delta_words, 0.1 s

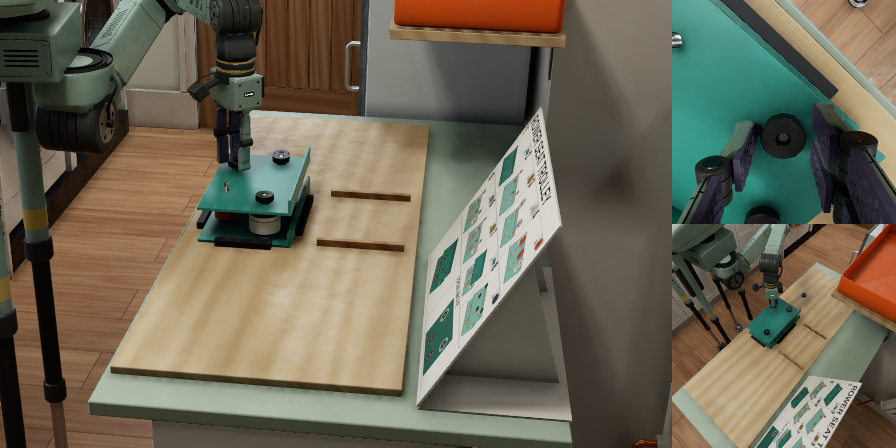R -153 697 1777, 0 100 0, -57 0 82, 36. Base. Camera 796, 1 42 91, 100 -2 0

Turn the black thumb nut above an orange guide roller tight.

R right 0 ccw 27 B500500500
